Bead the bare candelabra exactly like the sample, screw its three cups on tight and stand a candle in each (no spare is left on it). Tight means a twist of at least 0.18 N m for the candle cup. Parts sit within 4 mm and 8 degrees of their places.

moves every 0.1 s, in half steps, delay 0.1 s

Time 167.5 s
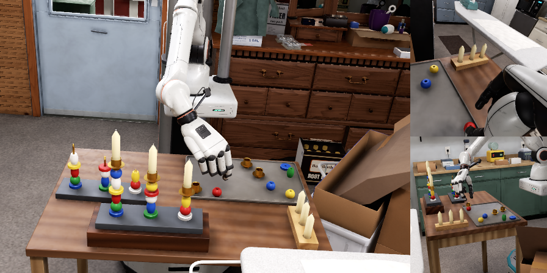C527 R535697577523595520565500424023t521536676i522598678m509562605r486557594l470555584e498573665

R608516510496490500500
R606516510496490500500
R608516510494490499500
R610514510494490501500
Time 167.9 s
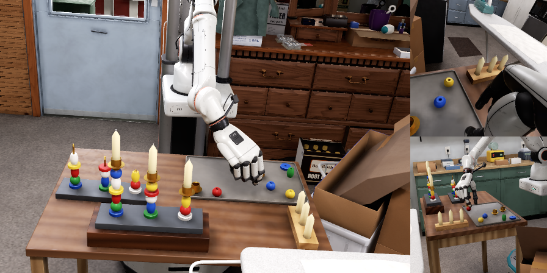C527 R562702579519596519572499430023t521536676i522598678m509562605r486557594l470555584e509575663

R608516510496490502500
R606516510496490500500
R602514510496490500500
R584510508496492500500
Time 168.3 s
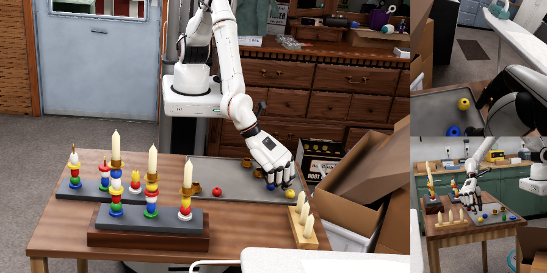C527 R583705581516597519577500436023t521536676i522598678m509562605r486557594l470555584e520579661

R558506505496494498500
R528502503496498498500
hold
hold
